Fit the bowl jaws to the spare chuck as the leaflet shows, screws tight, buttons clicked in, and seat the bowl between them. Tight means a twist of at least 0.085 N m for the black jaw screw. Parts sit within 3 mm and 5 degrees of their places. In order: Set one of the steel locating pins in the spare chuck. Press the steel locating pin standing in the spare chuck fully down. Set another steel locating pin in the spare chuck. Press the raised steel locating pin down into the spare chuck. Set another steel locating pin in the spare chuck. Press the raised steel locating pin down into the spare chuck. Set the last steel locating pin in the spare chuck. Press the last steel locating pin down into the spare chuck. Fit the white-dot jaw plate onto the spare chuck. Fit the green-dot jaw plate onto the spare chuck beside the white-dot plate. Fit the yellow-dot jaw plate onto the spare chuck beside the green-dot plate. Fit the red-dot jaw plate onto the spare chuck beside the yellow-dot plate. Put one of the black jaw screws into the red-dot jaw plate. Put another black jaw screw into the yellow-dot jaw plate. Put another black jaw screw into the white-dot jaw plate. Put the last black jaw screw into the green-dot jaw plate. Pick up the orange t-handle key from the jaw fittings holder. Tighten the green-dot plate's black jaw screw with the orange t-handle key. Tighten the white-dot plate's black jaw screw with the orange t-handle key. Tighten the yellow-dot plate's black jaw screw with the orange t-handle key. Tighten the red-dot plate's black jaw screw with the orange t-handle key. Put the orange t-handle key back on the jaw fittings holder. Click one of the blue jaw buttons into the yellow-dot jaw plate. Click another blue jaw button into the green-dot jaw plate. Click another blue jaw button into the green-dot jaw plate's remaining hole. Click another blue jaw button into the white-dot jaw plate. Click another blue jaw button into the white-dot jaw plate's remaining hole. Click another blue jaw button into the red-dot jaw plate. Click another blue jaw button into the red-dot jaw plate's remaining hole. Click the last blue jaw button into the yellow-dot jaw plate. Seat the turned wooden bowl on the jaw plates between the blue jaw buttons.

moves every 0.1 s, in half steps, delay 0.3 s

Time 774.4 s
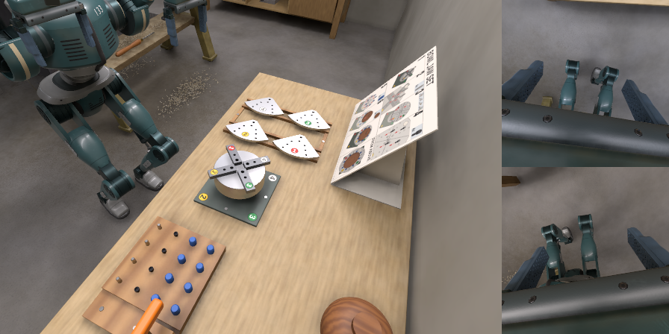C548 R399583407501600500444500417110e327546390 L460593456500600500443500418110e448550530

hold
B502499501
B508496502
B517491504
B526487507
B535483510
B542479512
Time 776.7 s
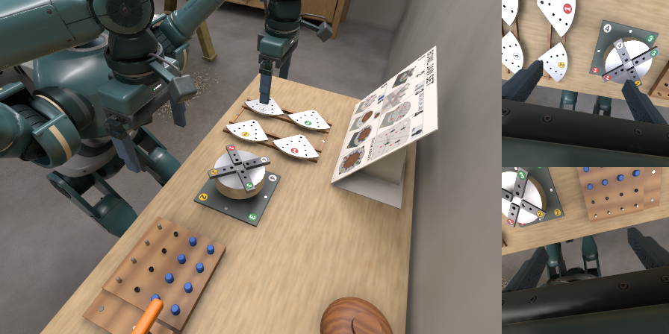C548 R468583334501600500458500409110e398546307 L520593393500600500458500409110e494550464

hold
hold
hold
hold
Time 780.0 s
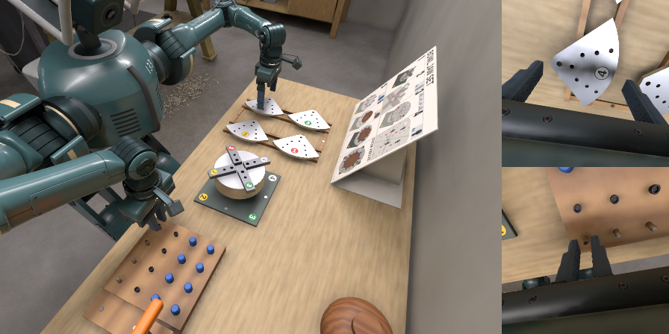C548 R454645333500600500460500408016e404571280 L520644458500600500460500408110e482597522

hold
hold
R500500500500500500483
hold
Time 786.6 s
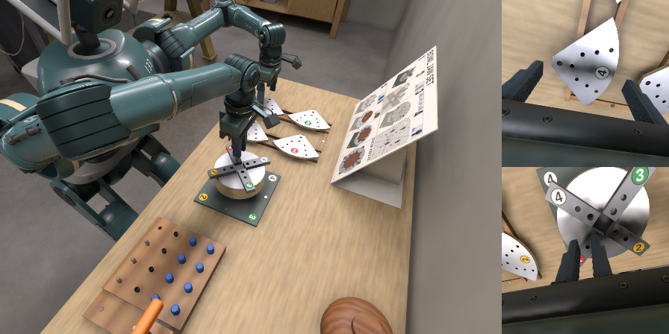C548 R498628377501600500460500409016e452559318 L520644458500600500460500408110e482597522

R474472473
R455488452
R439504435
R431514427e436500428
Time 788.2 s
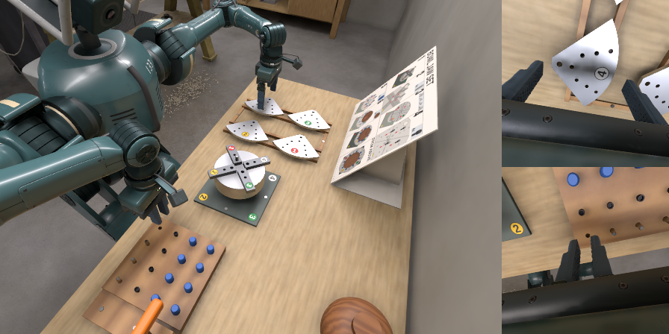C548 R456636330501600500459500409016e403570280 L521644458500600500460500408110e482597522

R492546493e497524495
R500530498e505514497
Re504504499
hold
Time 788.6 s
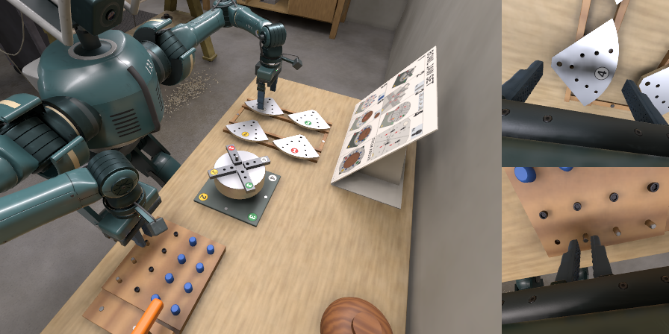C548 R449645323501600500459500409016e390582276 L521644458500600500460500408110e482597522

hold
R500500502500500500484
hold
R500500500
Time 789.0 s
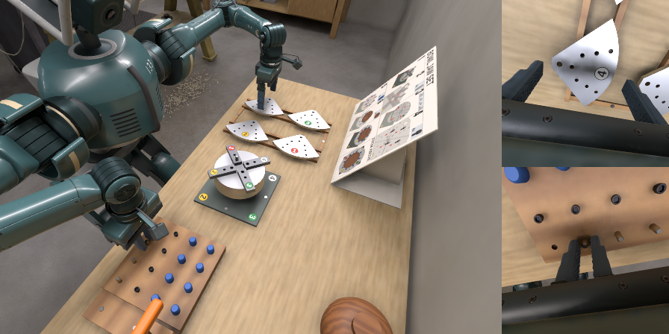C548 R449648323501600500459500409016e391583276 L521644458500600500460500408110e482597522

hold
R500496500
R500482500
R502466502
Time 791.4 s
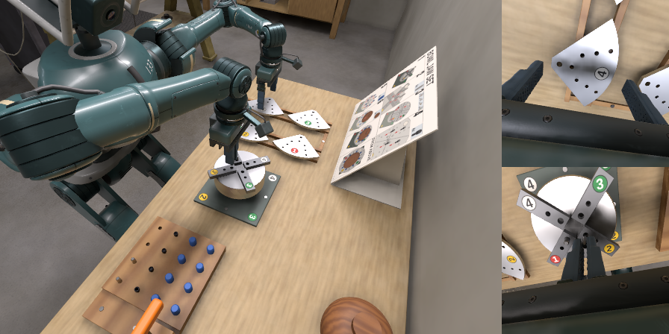C548 R494625367500600500460500408006e445558310 L521644458500600500460500408110e482597522

R499510496
R500512498
R500512500
R500514500
R500514498
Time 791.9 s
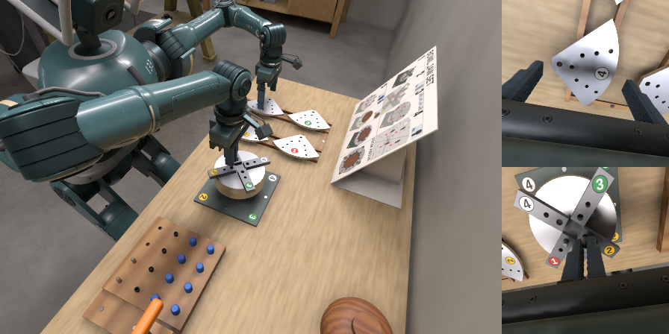C548 R494627367500600500460500408006e445559310 L521644458500600500460500408110e482597522

R500514498
hold
hold
R502500500500500500500
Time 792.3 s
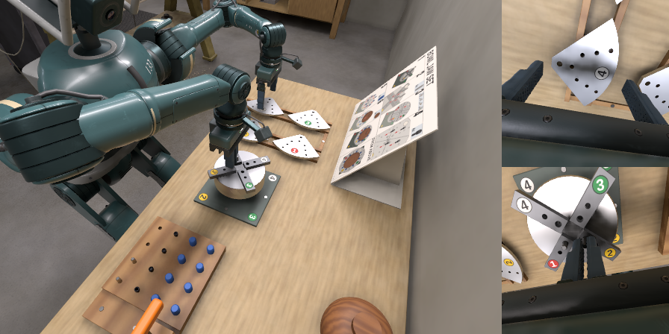C548 R494628367501600500460500408006e446559309 L521644458500600500460500408110e482597522

hold
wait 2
R502500500500500500510
hold
hold
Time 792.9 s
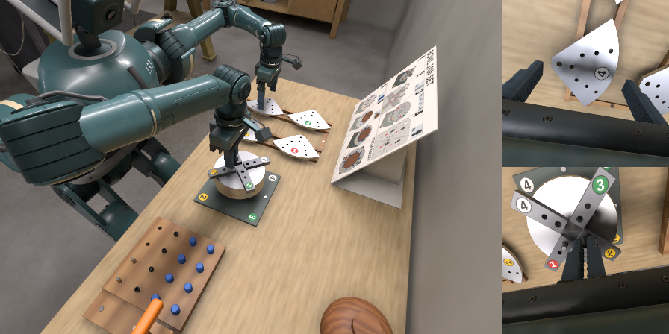C548 R494628367501600500460500408006e446560309 L521644458500600500460500408110e482597522

R498500500
R498494500
R498482500
R497474495
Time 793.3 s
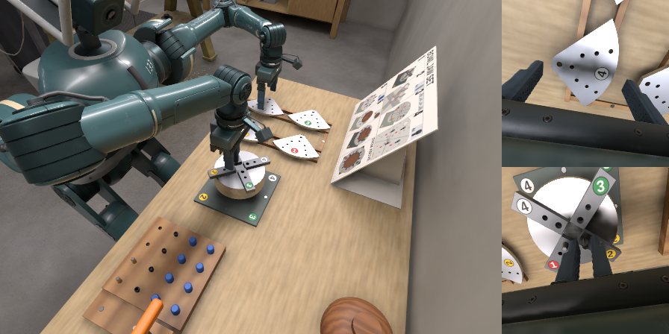C548 R494628367500600500460500408016e446560309 L521644458500600500460500408110e482597522

R494482483
R493498479500500502500
R495514487
R497522497
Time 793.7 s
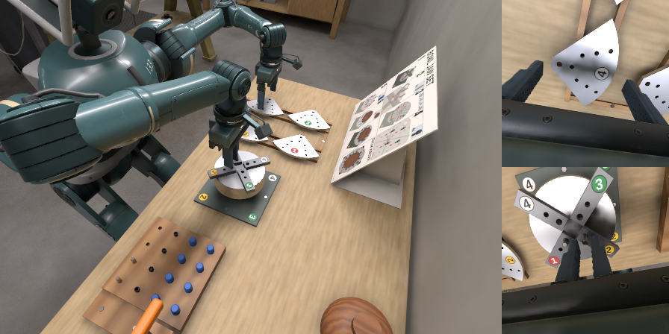C548 R494625366501600500460500408016e445559309 L521644458500600500460500408110e482597522

R500526500
R500534498
R497540497
R497542495
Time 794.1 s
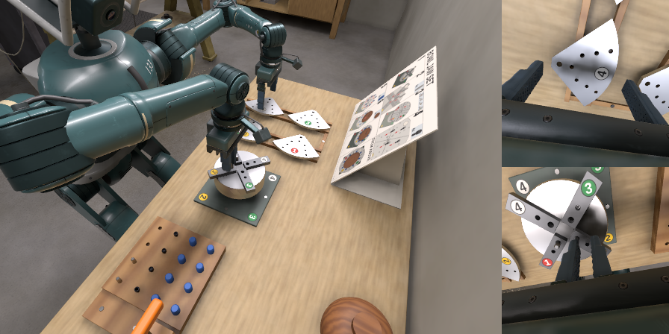C548 R493626364500600500460501408016e443559307 L521644458500600500460500408110e482597522

R497536497
R497536497e509504506
hold
R497536497495500505500
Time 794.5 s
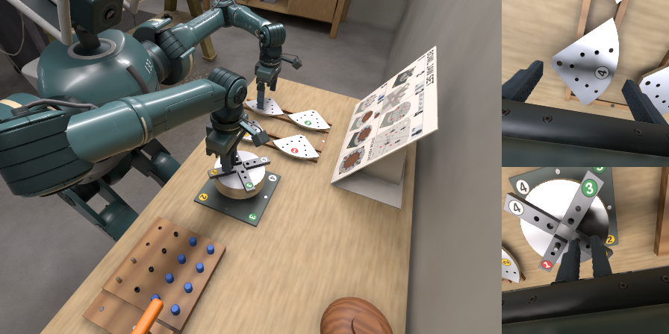C548 R493628364502600502460502409016e444561306 L520644458500600500460500408110e482597522

hold
R497526497
R497500497
R492480491
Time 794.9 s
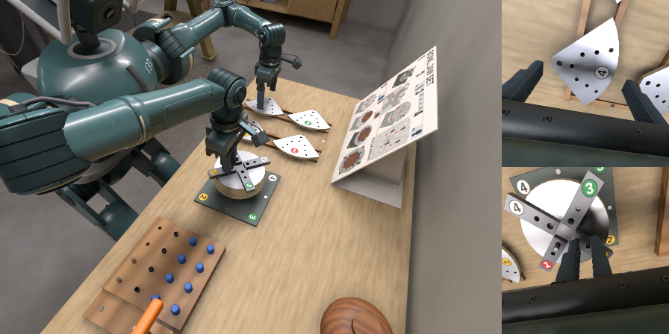C548 R493628364502600502460502409016e443560306 L520644458500600500460500408110e482597522

R479470478
R461476461
R442496441e435498446
R428512423e418508434
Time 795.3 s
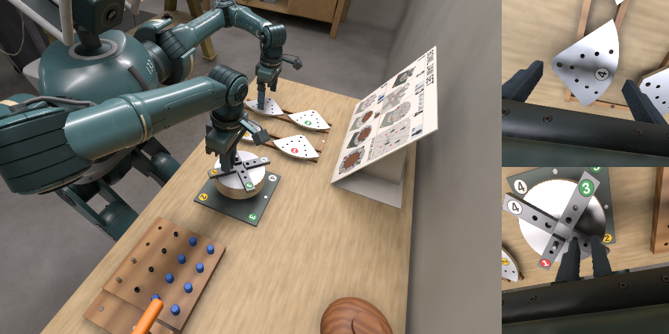C548 R492625362500600500460500408016e443559306 L521644458500600500460500408110e482597522

R421520419e411520429
R421524419e408532432
R421526419e401540437
R421528419e396548444
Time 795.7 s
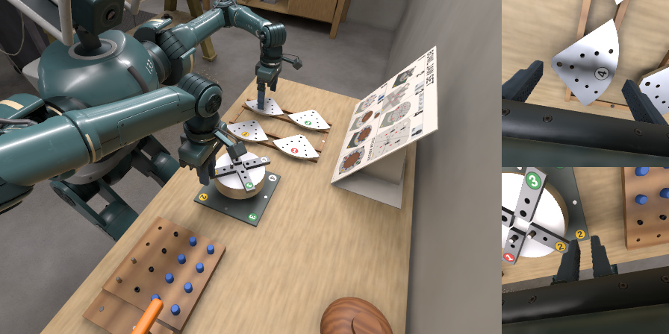C548 R479625349500600500460500409016e430559296 L521644458500600500460500408110e482597522

R422528421e393558449
R424530420500500500500e389568458
R424534420e383580468
R429540425
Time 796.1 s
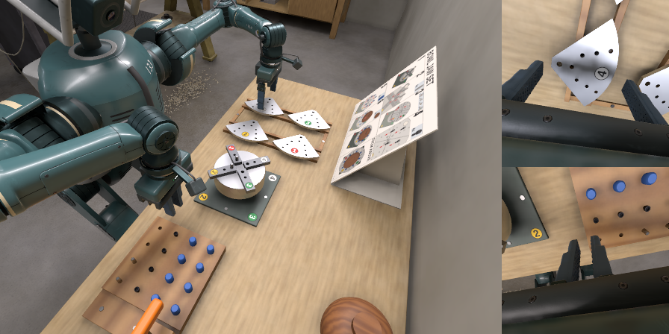C548 R463630332501600500460500409016e410567283 L521644458500600500460500408110e482597522

R442546441
R461548459
R481550479
R494542493
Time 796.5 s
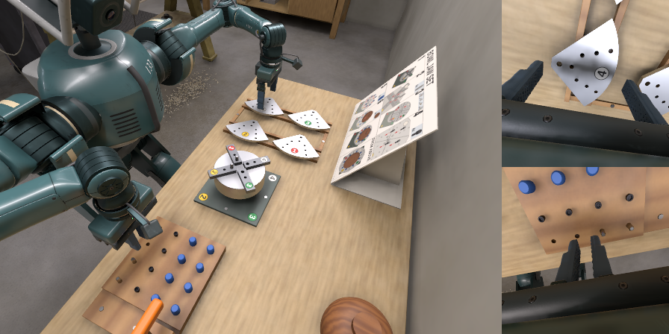C548 R448638316501600500459501409016e386584276 L521644458500600500460500408110e482597522

R500524500
hold
hold
R502500500500500500484
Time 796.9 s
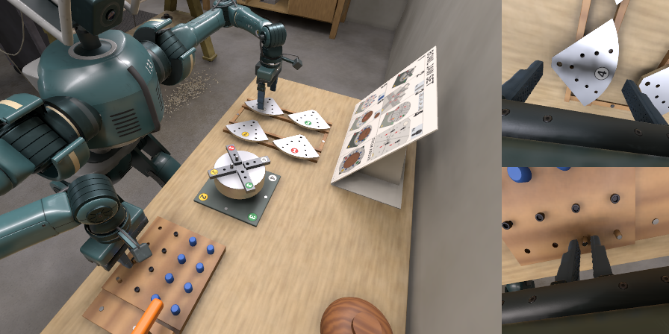C548 R444647312501600500460500409016e378593276 L521644458500600500460500408110e482597522

hold
hold
hold
hold
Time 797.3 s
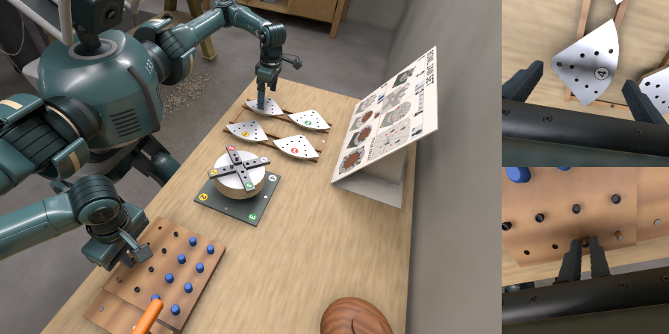C548 R445647312501600500459500409009e379593275 L521644458500600500460500408110e482597522

R500486500
R500468500
R513456512
R531452528
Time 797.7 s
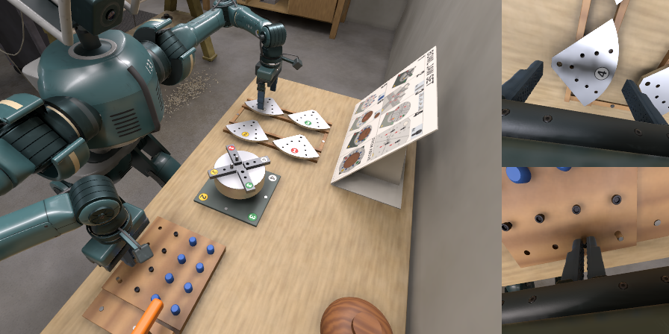C548 R445647313501600500459500409006e379593275 L521644458500600500460500408110e482597522

R554454550
R569458567
R579464575e616416526
R582468577e612424537
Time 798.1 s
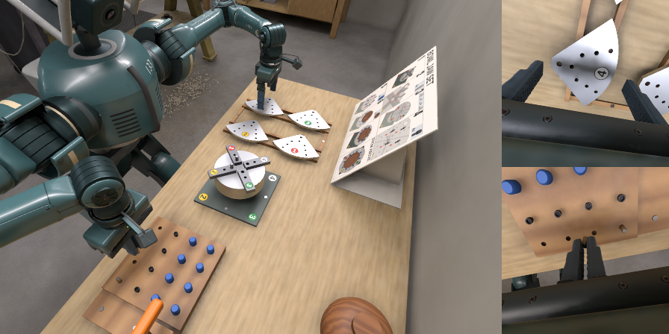C548 R449638316501600499459500409006e383588275 L521644458500600500460500408110e482597522

R582470579e610436546
R582472579e605450553
R584474578e601458560
R584474578
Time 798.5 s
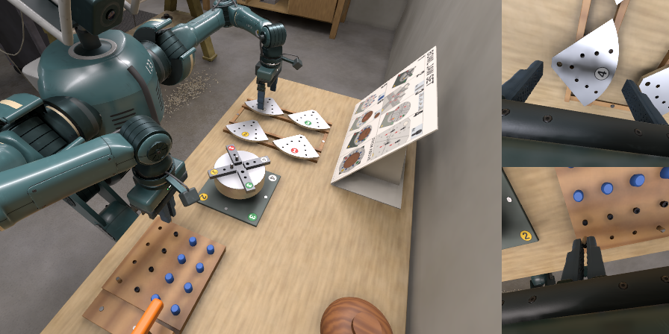C548 R465630332500600499460500408006e406571280 L521644458500600500460500408110e482597522

R583476581
R582478579
R584480578e578484579
R584482576
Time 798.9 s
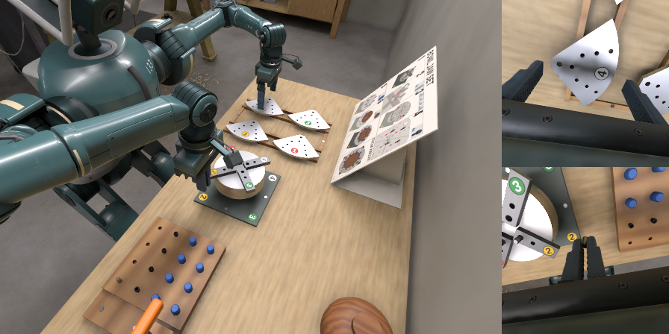C548 R482625349500600500460500408006e428562293 L521644458500600500460500408110e482597522

R569494565
R551510548
R530520524
R512522508
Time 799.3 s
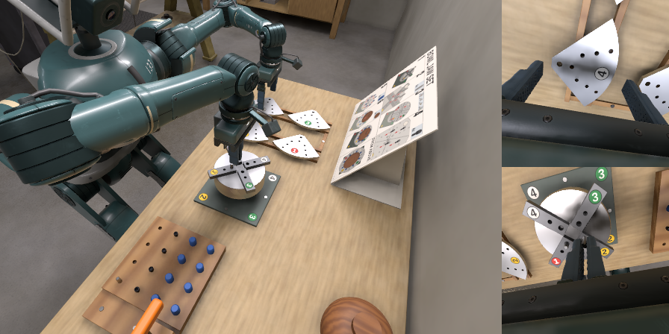C548 R498621366500600500460500408006e445559309 L521644458500600500460500408110e482597522

R502516500
hold
hold
R500500498
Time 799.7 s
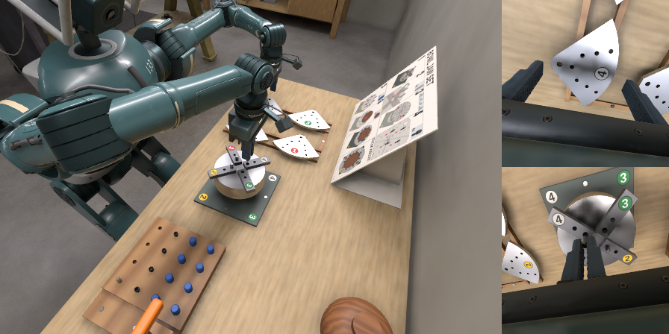C548 R504625371500600500460500408006e452561316 L521644458500600500460500408110e482597522

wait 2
R500504500
R500510500
R500512500
R500512500
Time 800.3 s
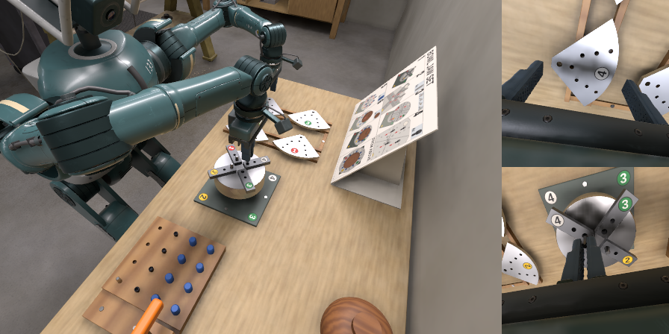C548 R504625370500600500460501408006e452562315 L521644458500600500460500408110e482597522

R498514500
R498514500
hold
R500510498
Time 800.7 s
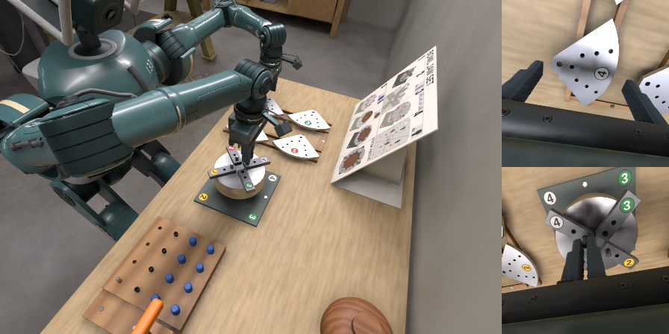C548 R504627370500600501460501408006e452563315 L521644458500600500460500408110e482597522

hold
hold
R500500500500500500500
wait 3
R500500500500500500510
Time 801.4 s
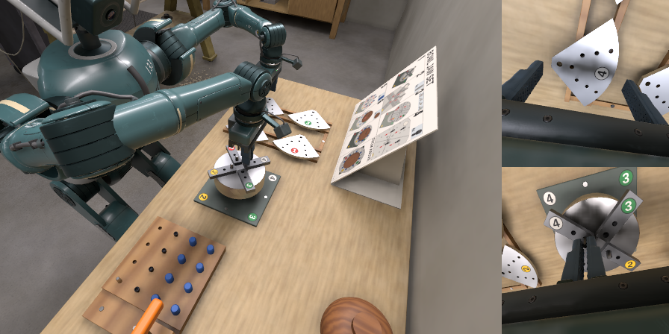C548 R504628370501600501460501409006e452563315 L521644458500600500460500408110e482597522

hold
hold
hold
hold
R500488500
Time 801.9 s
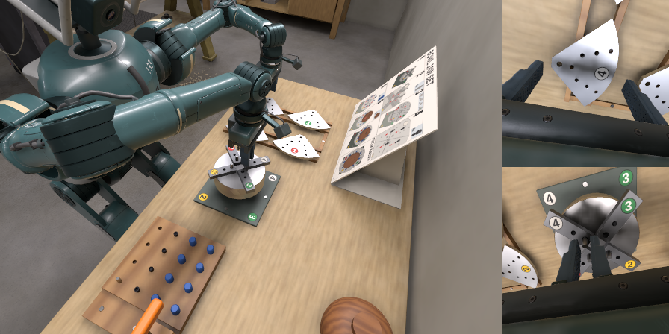C548 R504628370501600501460501409016e452563315 L521644458500600500460500408110e482597522

R500476500498500500500
R504476509
R510490520
R510506518500500502500
R506518507
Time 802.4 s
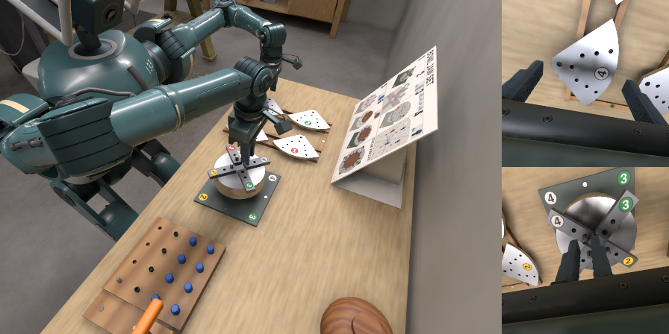C548 R504625370501600500460500409016e452562315 L521644458500600500460500408110e482597522

R502524500
R500526500
R498534498
R498538498
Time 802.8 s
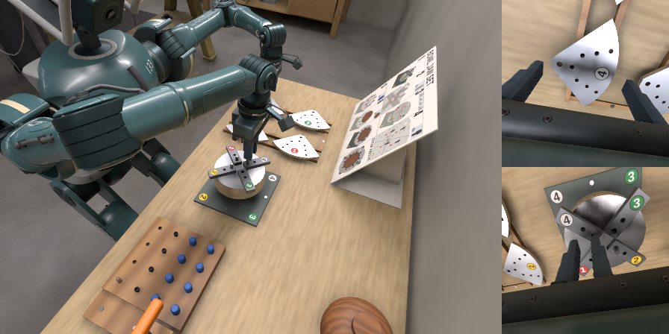C548 R505626373500600500460500408016e454563318 L521644458500600500460500408110e482597522

R497536497
hold
hold
hold
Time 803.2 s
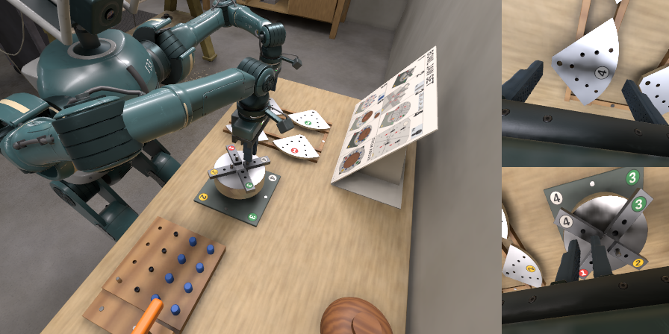C548 R505628373501600500460500409016e455563318 L520644458500600500460500408110e482597522

R498508498
R495484495e491488498
R482470481
R466468464
R445488442
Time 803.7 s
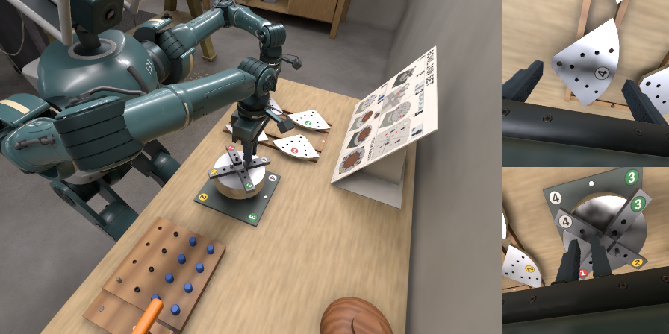C548 R505628373500600499460499408016e455564318 L521645458500600500460500408110e482597522

R431502425
R421510415e421502417
R421514415e414506422
R421516415e411514427
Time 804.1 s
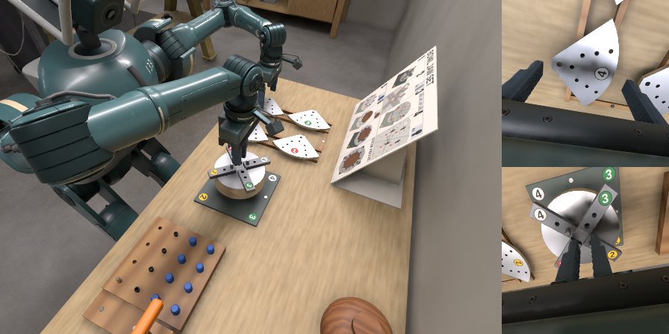C548 R497623364500600500460500408016e448560311 L521644458500600500460500408110e482597522

R421518415e407524430
R421520415e402532433
R423520416e397540438
R423520416e393546447
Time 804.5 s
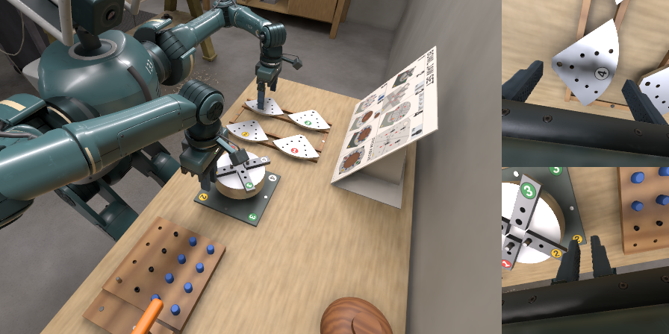C548 R480626346500600500460500408016e430562294 L521644458500600500460500408110e482597522

R421522417500500502500e388556456
R421524415e384566465
R422526414
R423528416
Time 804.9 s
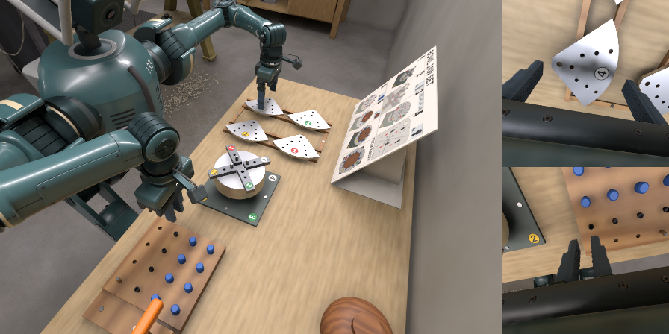C548 R464630328501600500460500409016e409570281 L521644458500600500460500408110e482597522

R426532420
R439538433
R455544450500500500500
R476546472
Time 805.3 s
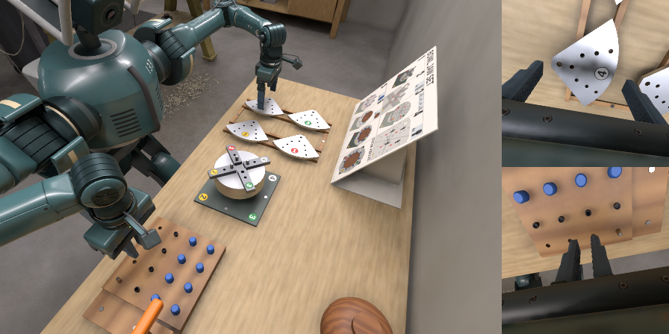C548 R446637309501600500459501409016e379591276 L521644458500600500460500408110e482597522

R489544488
R500530498
hold
hold
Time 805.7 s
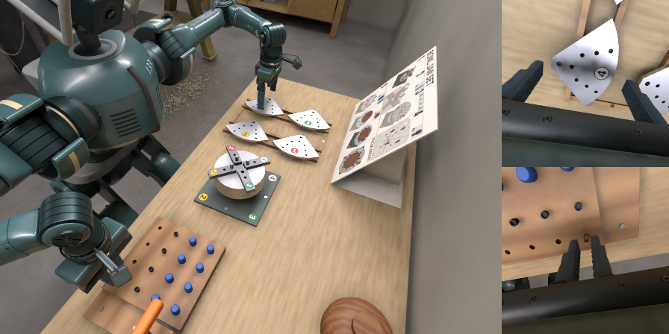C548 R440645302501600501459501409016e369601278 L521644458500600500460500408110e482597522

hold
hold
R500500500500500500484
hold
hold
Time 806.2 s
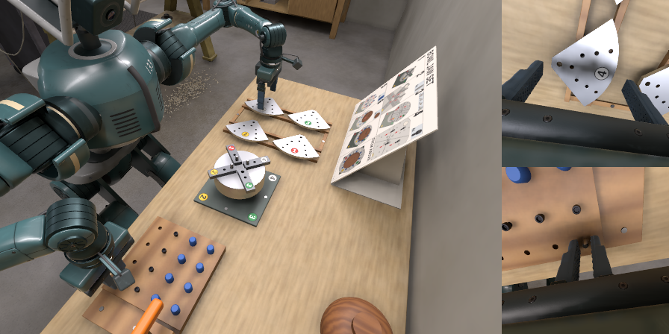C548 R440647302501600500459501409016e369602278 L521644458500600500460500408110e482597522

hold
R500498500
R500482500
R502466502
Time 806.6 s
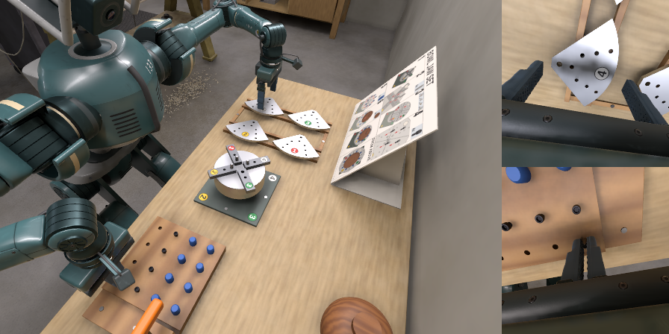C548 R440647302501600500459501409006e369602278 L521644458500600500460500408110e482597522

R515456513
R531456528
R549458547e574424490
R562462562e591412495
